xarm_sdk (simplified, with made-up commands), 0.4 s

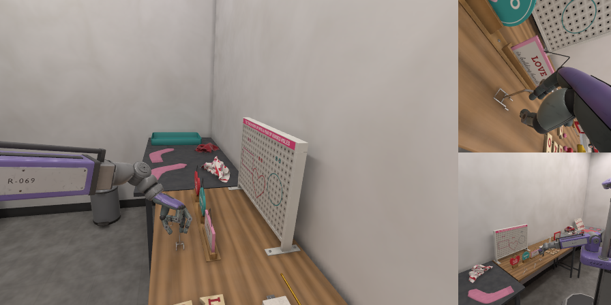R 603 15 79, -14 -41 -90, 91 -42 5, 29, tips 22 31 122, 21 68 123, 4 83 123, -8 25 75, -17 29 66. Base. Camera 344 -616 567, 57 77 -29, 81 -58 6
arm.set_servo_cartesian([603.1, 14.5, 79.2, 176.6, 25.4, 63.6])
arm.set_gripper_position(269)
arm.move_thumb(21.8, 31.1, 122.2)
arm.move_index(20.8, 68.4, 122.7)
arm.move_middle(4.0, 82.7, 122.8)
arm.move_ring(-8.2, 25.3, 74.6)
arm.move_little(-17.1, 29.0, 65.9)
base.move(0.0, 0.0, 0.0)

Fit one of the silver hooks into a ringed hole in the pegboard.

arm.set_servo_cartesian([615.8, 20.6, 74.4, 176.5, 25.5, 56.6])
arm.set_gripper_position(270)
arm.move_thumb(22.0, 31.7, 122.1)
arm.move_index(20.8, 67.7, 122.7)
arm.move_middle(4.0, 83.4, 123.0)
arm.move_ring(-8.2, 25.1, 74.6)
arm.move_little(-16.6, 29.1, 66.4)
